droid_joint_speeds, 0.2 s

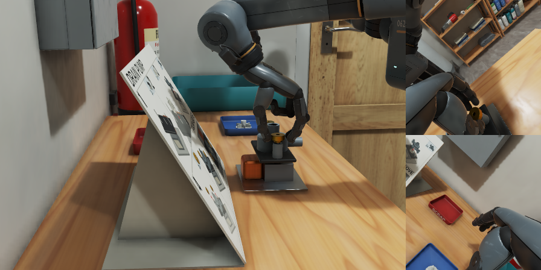R joints 80 87 -55 111 -97 77 -134, 531 -190 233, 0 0 -100, 100 0 0, 96, tips 17 -13 122, 29 106 123, 6 107 125, -18 107 121. L joints 93 53 -89 72 124 -115 -152, 568 257 108, 0 -3 -100, 99 -17 0, 27, tips 17 -25 124, 25 -68 125, 6 -68 125, -13 -40 66. Torso joints 515. Camera 858 1060 341, -18 -95 -27, -98 19 -2

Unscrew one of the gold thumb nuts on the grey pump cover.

[0.01, -0.03, -0.01, -0.01, -0.01, 0.01, 0.01, 0.00, 0.000, 0.000, 0.000, 0.000, 0.000, 0.000, 0.000, 0.000, 0.000, 0.000, 0.000, 0.000, 0.06, -0.02, -0.10, 0.15, -0.25, -0.02, -0.52, 0.77, 0.000, 0.009, -0.002, 0.003, -0.013, 0.001, 0.000, 0.010, 0.000, 0.000, 0.000, 0.000, 0.000]
